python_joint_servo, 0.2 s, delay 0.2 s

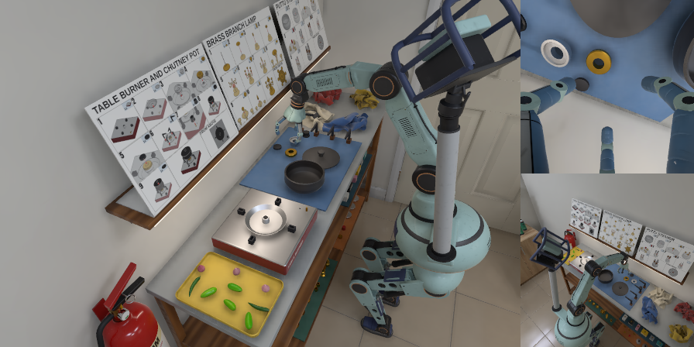R joints 10 17 82 4 57 -95, 560 -84 967, 21 0 -98, 10 99 2, 93, tips 0 -53 147, 49 28 146, -47 27 147. Torso joints 143. Base. Camera 28 1108 1791, 40 -67 -62, -88 -46 -7
arm.servo_j([0.169, 0.301, 1.432, 0.078, 0.998, -1.666])
arm.gripper.move(0.093)
arm.move_thumb(0.000, -0.053, 0.147)
arm.move_index(0.049, 0.028, 0.146)
arm.move_middle(-0.047, 0.027, 0.147)
torso.move(0.143)
base.move(0.000, 0.000, 0.000)

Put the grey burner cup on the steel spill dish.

arm.servo_j([0.329, 0.386, 1.386, 0.189, 0.909, -1.815])
arm.gripper.move(0.080)
arm.move_thumb(0.000, -0.046, 0.147)
arm.move_index(0.041, 0.025, 0.146)
arm.move_middle(-0.042, 0.025, 0.147)
